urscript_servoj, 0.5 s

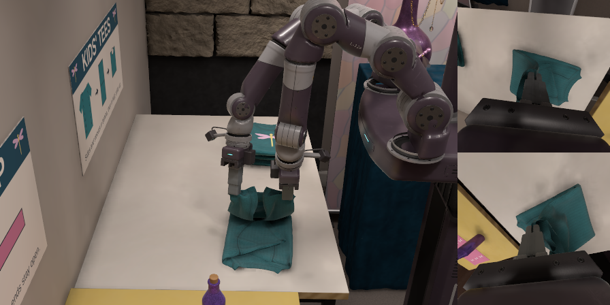R joints -31 53 18 70 22 31 -146, 487 114 157, 4 25 -97, -36 -90 -24, 2. L joints 0 37 18 123 74 18 -74, 347 126 158, -4 -29 -96, 0 96 -29, 2. Torso joints 828. Base. Camera 435 1358 967, 5 -87 -49, -100 -6 2
servoj([-0.5346, 0.9265, 0.3200, 1.2201, 0.3849, 0.5445, -2.5493]) # right
rq_move(249) # right
servoj([0.0026, 0.6469, 0.3060, 2.1391, 1.2855, 0.3055, -1.2837]) # left
rq_move(249) # left
set_torso([0.828])
set_base([0.000, 0.000, 0.0000])

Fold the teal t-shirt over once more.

servoj([-0.5913, 1.0545, 0.3078, 1.1011, 0.4543, 0.5032, -2.5730]) # right
rq_move(245) # right
servoj([0.1538, 0.7646, 0.3093, 2.0812, 1.3492, 0.3058, -1.5048]) # left
set_base([0.000, 0.000, -0.0002])
